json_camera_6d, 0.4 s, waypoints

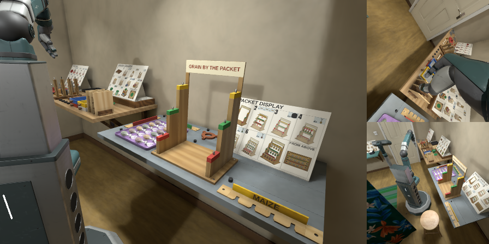R -664 -346 912, 32 87 37, -76 0 65, 12, tips 15 28 124, 15 65 126, 6 44 74. Base. Camera 446, 4 -94 -33
{"arm": {"position": [-0.664, -0.346, 0.912], "rotation": [-0.572, 0.486, -0.661, -0.757, -0.003, 0.653], "gripper": 0.012, "thumb": [0.015, 0.028, 0.124], "index": [0.015, 0.065, 0.126], "middle": [0.006, 0.044, 0.074]}, "base": [0.000, 0.000, 0.000]}

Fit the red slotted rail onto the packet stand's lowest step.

{"arm": {"position": [-0.552, -0.307, 0.999], "rotation": [-0.578, 0.492, -0.651, -0.695, 0.122, 0.709], "gripper": 0.011, "thumb": [0.015, 0.028, 0.124], "index": [0.015, 0.066, 0.126], "middle": [0.006, 0.044, 0.074]}, "base": [0.000, 0.000, 0.000]}
